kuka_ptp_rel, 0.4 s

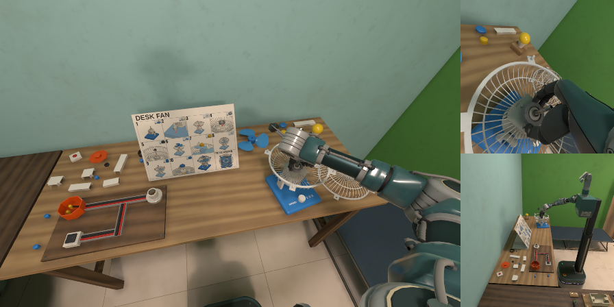R joints 47 60 -62 105 33 -96 109, 513 -354 153, 1 1 -100, 36 -93 0, 40, tips 16 20 124, 24 74 126, 6 75 125, -10 43 56, -22 41 51. Torso joints 807. Base. Camera 132 -20 725, 65 -12 -75, -19 -98 0

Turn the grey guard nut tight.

PTP_REL {A1 -0.14, A2 0.28, A3 0.04, A4 0.21, A5 -0.07, A6 0.52, A7 -0.12}
GRIP(25.1)
SET_thumb({thumb_x -0.9, thumb_y -3.5, thumb_z 1.2})
SET_index({index_x 0.6, index_y 2.6, index_z 0.6})
SET_middle({middle_x 0.3, middle_y 2.4, middle_z 0.7})
